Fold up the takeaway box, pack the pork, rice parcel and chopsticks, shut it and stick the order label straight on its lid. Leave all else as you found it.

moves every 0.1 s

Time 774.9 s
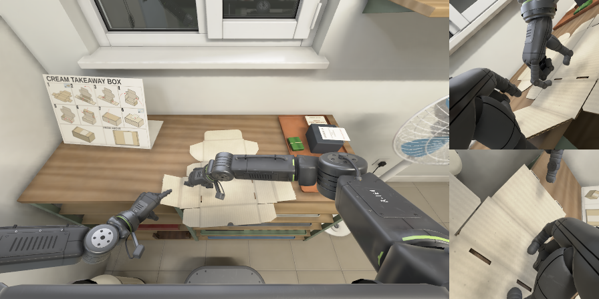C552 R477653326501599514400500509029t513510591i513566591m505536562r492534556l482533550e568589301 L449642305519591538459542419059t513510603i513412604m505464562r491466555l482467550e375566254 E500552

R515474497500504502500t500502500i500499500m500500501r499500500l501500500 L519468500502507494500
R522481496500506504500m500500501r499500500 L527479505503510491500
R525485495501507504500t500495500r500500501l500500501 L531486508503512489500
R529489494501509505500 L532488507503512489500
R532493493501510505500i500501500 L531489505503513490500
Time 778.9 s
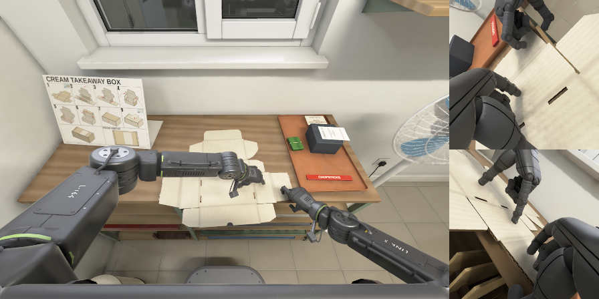C552 R559660316477591535451458576027t513512590i513566592m505536563r492534556l482533550e618592232 L527656329498599514401500486061t513511603i512411604m505464562r491466555l482467550e437587303 E500552

hold
L499503499
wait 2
Li501499500
Lt501498501
R499500499 Li502499500
hold
Li502500500
R499500500 Li502501500
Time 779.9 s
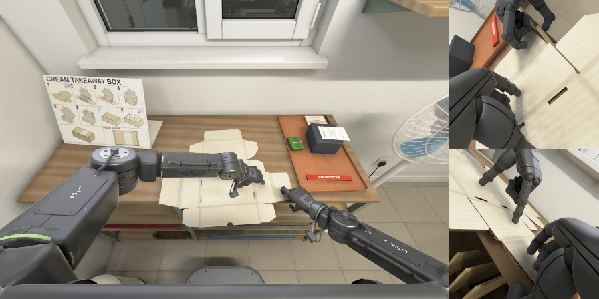C551 R559660316477591535451458576027t513512590i513566592m505536563r492534556l482533550e618592232 L527656330498599514401500486061t513511603i513411604m505464562r491466555l482467550e437587304 E500552

L499503499500501500500
Li501503501
Lt500497501i501504501
Lt500497501i501505502
Li502507502
Lt500496501i502508502
Li502509502
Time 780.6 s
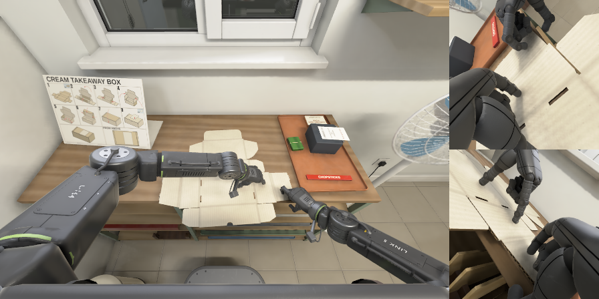C551 R558660317477591535451458576027t513512590i513566592m505536563r492534556l482533550e618592232 L527656330499599514401501486061t513512603i513412604m505464562r491466555l482467550e437587304 E500552

Li502510503
Li502511503
Lt500495502i502512503
R499499499
R499499495500502500500 L498504496499501501500t500494502
R498499488500503500500 L498504493499502501500
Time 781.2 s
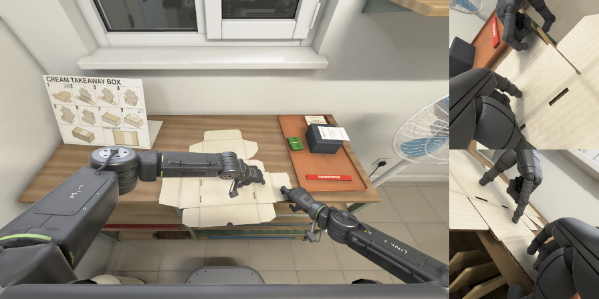C551 R558660316477591535451458576027t513512590i513566592m505536563r492534556l482533550e618592232 L527656330499599514401501486060t513512603i513414604m505464562r491466555l482467550e437587303 E500552

R498499483500505500500 L498504489500504501500
R498499479500506500500 L498504487500505501500
R499500483 L498504486500506501500
R499500489 L499504486499505501500
R499500495 L499504489499504502500t503497501i504508502
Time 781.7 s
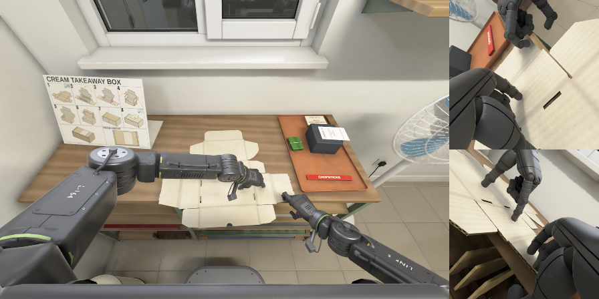C551 R558660310479591537456458579027t513512590i513566592m505536563r492534556l482533550e617593224 L527656326500599515400502492056t510509604i511417605m505464562r491466555l482467550e436587304 E500552

hold
Lt504498501
Li505508502
hold
L498505496t504499500
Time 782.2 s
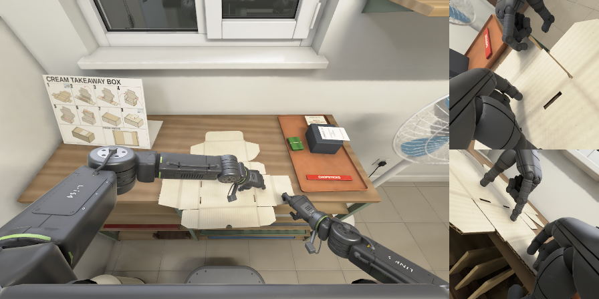C552 R558660310479591537456458579027t513512590i513566592m505536563r492534556l482533550e616593224 L527656325500599514400501494056t512509604i512417605m505464562r491466555l482467550e436586303 E500552

Li506508502
hold
Lt503500500
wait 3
Lt502500500
Lt502499500
L498505494499502502500
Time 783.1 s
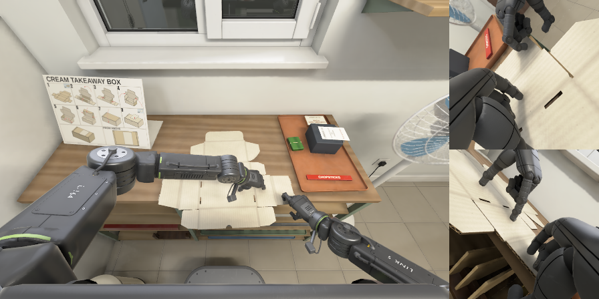C552 R558660310479591537456458579027t513512590i513566592m505536563r492534556l482533550e616593224 L527656325500599515400501494056t513510603i512417605m505464562r491466555l482467550e436587303 E500552

L498505487499506502500i506508502
L498505484500508502500t502498500
L498505486t501497500
Lt501497500
Lt502498500
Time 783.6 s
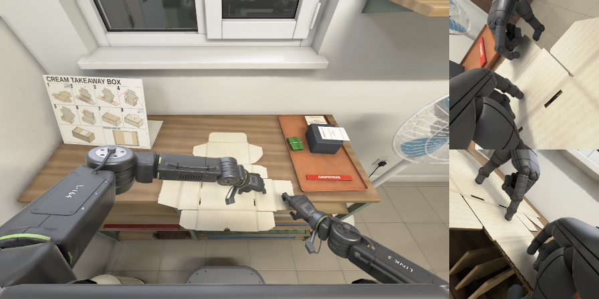C551 R558660310479591537456458579027t513512590i513566592m505536563r492534556l482533550e616593224 L527655321501599515400501500055t514508603i514417605m505464562r491466555l482467550e435586303 E500552

Li504508502
L498505496499501501500t501498501
hold
hold
L498505497t501498500
Li503507502
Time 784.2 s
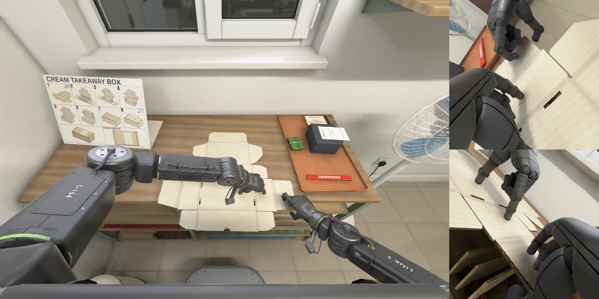C551 R558660310479591537456458579027t513512590i513566592m505536563r492534556l482533550e616593224 L527655321502599514400502500055t513508603i514417606m505464562r491466555l482467550e435586303 E500552

hold
hold
Li503507501
R500499500 Li503506501
R500497505 Li503505501
R500493510
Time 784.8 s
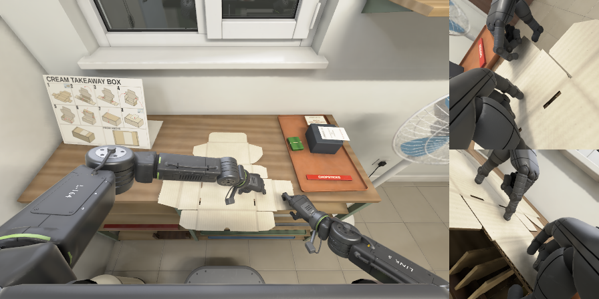C551 R558660310479591537456458579027t513512590i513566592m505536563r492534556l482533550e617593224 L527655321501599514400501500055t513508603i514417605m505464562r491466555l482467550e435586304 E500552

R499485511
R497478509 Lt502499500
R494473508
R489472507 Li502506501
R484472507t501501500 Lt503499500
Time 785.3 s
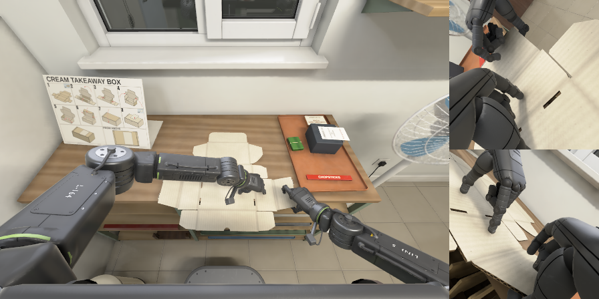C551 R557652314479591537456458579028t513511591i513566592m505536563r492534556l482533550e621588231 L527655321502599514400502500055t513508602i513417605m505464562r491466555l482467550e435586304 E500552

R479475505
R475479503t500501500
R473484502 Li502507502
R479489500t500502499
R487494500500500500500
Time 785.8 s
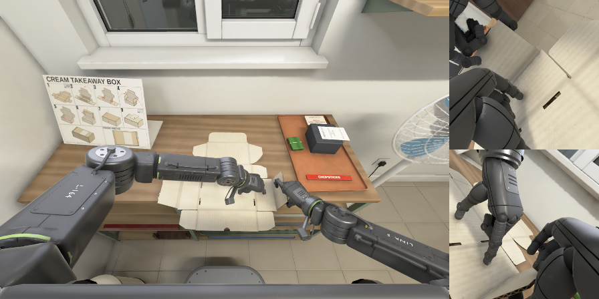C551 R548644316480591537456458579029t510510592i513566592m505537563r492534556l482533550e621587237 L527655321502599514400502501055t513508602i513417605m505464562r491466555l482467550e435586304 E500552

Rm500500499 Li503507502
Rt505504498
Rt506505497 Li503506501
Rt507505497 Li503505501
Rt508506497m500499499 Li503504501
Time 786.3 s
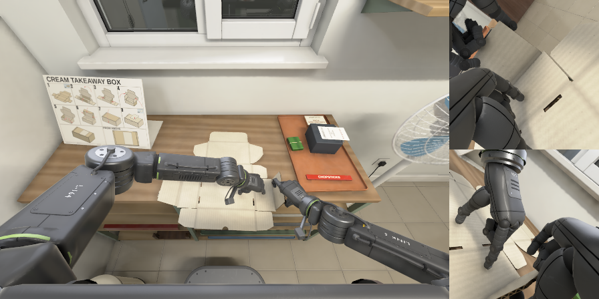C551 R547644316480591537456458579029t510510592i513566592m505537563r492534556l482533550e621587238 L527655321502599514400502501053t515508602i513420606m505464562r491466555l482467550e435586304 E500552

Rt507505496m500499499 Li503502500
Rt508506496
Rm500498499 Li503501500
Rt508505495
Li503501501
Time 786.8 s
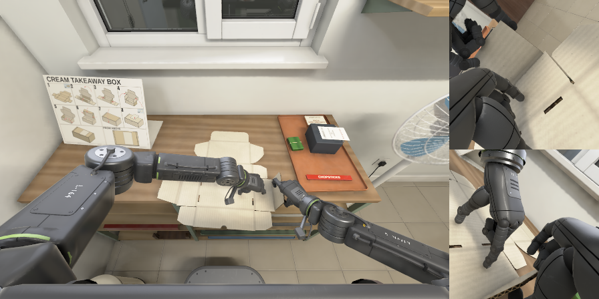C551 R547644316480591537455458579026t514513591i513566592m505537562r492534556l482533550e621587238 L527655321502599514400502501053t515508602i513420606m505464562r491466555l482467550e435586304 E500552

R498500500t506503496e494511490
Rt502500498e489518480
Rt500498499m500501501e484524473
Rt499497500e481526471
Rt497496500e478527470 Lt502499500
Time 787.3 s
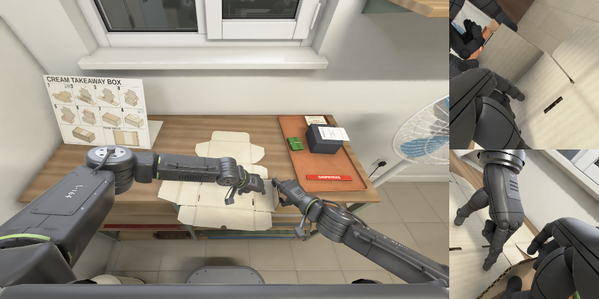C551 R547644316479591537456458579022t518517588i513566592m505536562r492534556l482533550e617593231 L527656321502599514400502501053t515508602i514420606m505464562r491466555l482467550e435586304 E500552

Rt497495501e475528471 Li502501500
Rt497495500e472528471
Rt498496500e468529471 Li502501500
Rt499497500e463530472
Rt500498500e458531472
